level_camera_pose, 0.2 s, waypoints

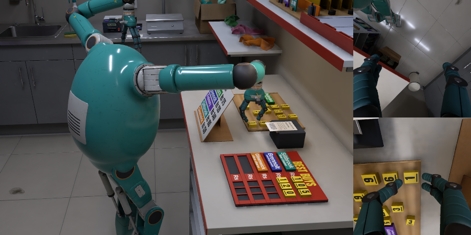R 335 770 1491, 1 100 1, -100 1 -6, 40, tips 0 -29 145, 12 28 147, -12 28 147. L -249 550 1937, -1 100 -1, -62 0 78, 126, tips 0 75 145, 12 -74 147, -12 -74 147. Base. Camera 822, 0 46 89, 100 1 0
R584692623501600501400501494040t500500500i500500500m500500500 L438637734499600499438500578126t500500500i500500500m500500500 B500500500

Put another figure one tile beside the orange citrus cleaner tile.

R584696623500600501400500493040t500501500
